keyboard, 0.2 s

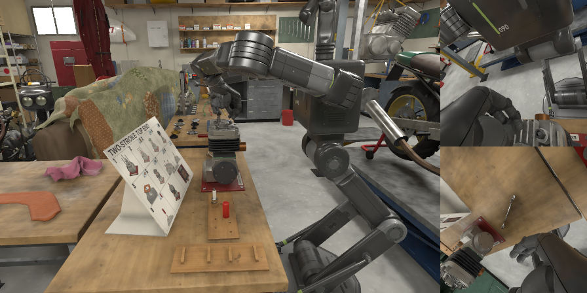R -14 237 1339, 24 0 -97, -2 100 -1, 66, tips 15 6 124, 24 87 125, 6 88 126, -10 40 66, -21 39 59. L 38 227 996, 0 100 -1, -84 0 -55, 0, tips 16 -59 116, 24 -51 121, 5 -48 117, -10 -41 64, -22 -40 58. Base. Camera 499, -1 33 94, 100 2 0

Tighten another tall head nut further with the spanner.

L> w11 q23 z17 thumb -1 0 -1 index 1 0 1 ring 0 0 2
